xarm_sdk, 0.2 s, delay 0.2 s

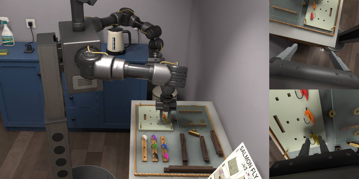R 472 -192 877, -1 0 -100, 96 -29 -1, 29. L 528 149 972, -12 -43 -90, -96 27 0, 110. Base. Camera -80 -1517 1850, 24 84 -48, 96 -26 1
right.set_servo_cartesian([471.5, -191.7, 877.2, -179.7, 0.0, 73.3])
right.set_gripper_position(228)
left.set_servo_cartesian([527.8, 148.6, 972.4, -180.0, -26.3, -105.4])
left.set_gripper_position(850)
base.move(0.0, 0.0, 0.0)

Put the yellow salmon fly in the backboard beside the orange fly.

right.set_servo_cartesian([473.1, -190.4, 873.8, -179.9, -0.1, 73.0])
right.set_gripper_position(199)
left.set_servo_cartesian([527.6, 148.2, 972.5, -180.0, -26.3, -105.4])
